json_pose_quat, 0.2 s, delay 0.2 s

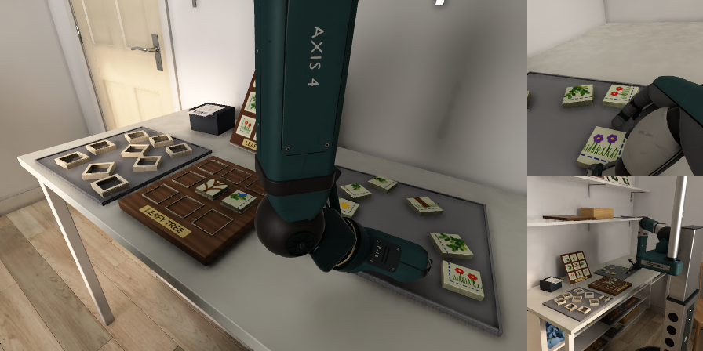R 548 -301 24, 70 14 -70, 19 -98 0, 34, tips 15 13 124, 15 80 125, 6 43 74. Camera 172 -353 351, 66 57 -50, 66 -75 2
{"arm": {"position": [0.548, -0.301, 0.024], "rotation": [0.039, -0.917, -0.087, -0.387], "gripper": 0.034, "thumb": [0.015, 0.013, 0.124], "index": [0.015, 0.080, 0.125], "middle": [0.006, 0.043, 0.074]}}

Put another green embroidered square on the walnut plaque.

{"arm": {"position": [0.549, -0.301, 0.020], "rotation": [0.041, -0.924, -0.103, -0.365], "gripper": 0.015, "thumb": [0.016, 0.018, 0.124], "index": [0.015, 0.073, 0.125], "middle": [0.006, 0.043, 0.072]}}
